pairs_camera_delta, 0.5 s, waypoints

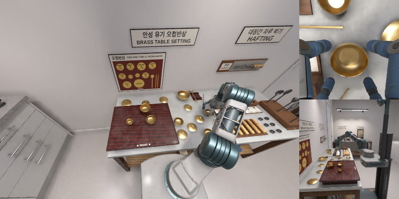R 555 107 913, 0 69 72, -78 -45 43, 95, tips 0 -57 158, 57 0 157, 0 57 158, -57 0 157. Base. Camera 782, 0 -69 -72

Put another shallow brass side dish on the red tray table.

position x=+0 y=+12 z=+14 rotation rx=+0.2 ry=+0.1 rz=+0.0 grip=-16 thumb thumb_x=+0 thumb_y=+8 thumb_z=+0 index index_x=-8 index_y=+0 index_z=+0 middle middle_x=+0 middle_y=-8 middle_z=+0 ring ring_x=+8 ring_y=+0 ring_z=+0 | base forward=+0 left=+0 turn_left=+0.0
